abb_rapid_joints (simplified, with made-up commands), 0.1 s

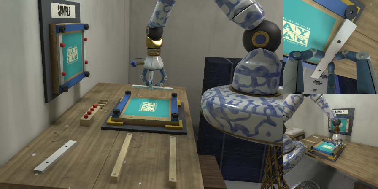R joints 19 40 -23 108 21 35 40, 416 -282 82, 0 -4 -100, -9 -99 4, 26, tips 0 -25 132, 16 10 131, -16 11 131. Torso joints 572. Base. Camera 327 920 384, 11 -96 -27, -99 -12 3
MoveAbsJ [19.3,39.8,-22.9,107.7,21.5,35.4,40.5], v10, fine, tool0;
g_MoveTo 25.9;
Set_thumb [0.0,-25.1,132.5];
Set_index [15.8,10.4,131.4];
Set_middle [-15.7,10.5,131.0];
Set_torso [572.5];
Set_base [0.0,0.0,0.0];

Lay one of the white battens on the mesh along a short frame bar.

MoveAbsJ [19.1,41.6,-20.1,108.9,21.5,31.6,37.1], v200, fine, tool0;
g_MoveTo 11.2;
Set_thumb [0.0,-16.7,128.4];
Set_index [15.4,2.9,129.2];
Set_middle [-15.3,3.9,128.4];
Set_base [0.0,0.1,0.0];
